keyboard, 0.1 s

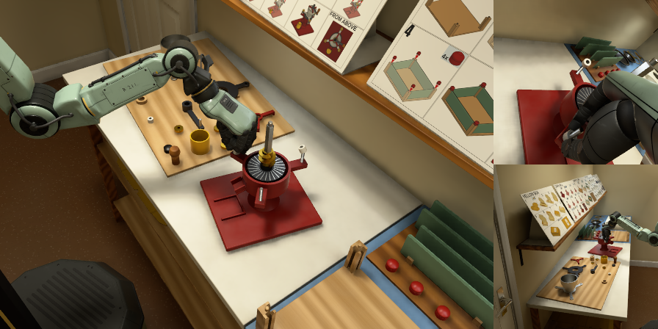R 1 739 788, 2 100 0, 92 -2 -38, 6, tips 20 37 149, 21 71 150, 9 54 76, -13 52 67. Base. Camera 885, 2 71 70, 100 -3 0

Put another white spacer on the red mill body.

> a1 r8 index 0 1 0
